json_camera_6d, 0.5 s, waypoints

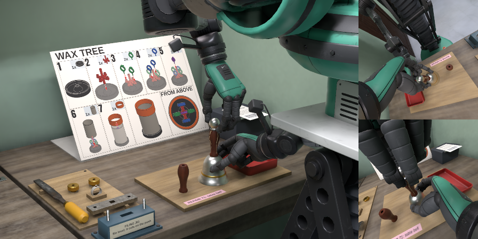R 85 103 1405, -79 57 23, 4 -33 94, 41, tips 17 19 124, 24 74 125, 7 76 125, -10 43 56, -22 42 51. L 83 6 1369, -17 86 48, -66 -46 59, 30, tips 15 -25 125, 23 -69 126, 6 -69 125, -10 -40 66, -22 -39 60. Base. Camera 602, 0 -95 -32
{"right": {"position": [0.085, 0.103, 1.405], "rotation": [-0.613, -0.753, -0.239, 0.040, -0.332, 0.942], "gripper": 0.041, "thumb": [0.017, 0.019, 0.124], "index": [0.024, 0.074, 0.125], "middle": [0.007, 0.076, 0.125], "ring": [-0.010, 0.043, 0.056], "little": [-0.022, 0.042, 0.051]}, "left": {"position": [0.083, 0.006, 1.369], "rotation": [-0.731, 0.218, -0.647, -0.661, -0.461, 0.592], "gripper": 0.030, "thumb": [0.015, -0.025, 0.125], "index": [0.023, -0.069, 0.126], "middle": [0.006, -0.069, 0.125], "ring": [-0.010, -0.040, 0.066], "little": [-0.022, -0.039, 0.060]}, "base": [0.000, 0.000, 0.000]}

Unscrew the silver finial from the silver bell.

{"right": {"position": [0.085, 0.110, 1.407], "rotation": [-0.620, -0.749, -0.233, 0.040, -0.327, 0.944], "gripper": 0.026, "thumb": [0.013, 0.049, 0.115], "index": [0.022, 0.060, 0.122], "middle": [0.006, 0.061, 0.121], "ring": [-0.011, 0.043, 0.056], "little": [-0.021, 0.041, 0.051]}, "left": {"position": [0.082, 0.005, 1.370], "rotation": [-0.986, -0.065, 0.153, 0.164, -0.540, 0.826], "gripper": 0.019, "thumb": [0.015, -0.029, 0.124], "index": [0.023, -0.062, 0.125], "middle": [0.006, -0.063, 0.125], "ring": [-0.010, -0.041, 0.066], "little": [-0.021, -0.039, 0.060]}, "base": [0.000, 0.000, 0.000]}
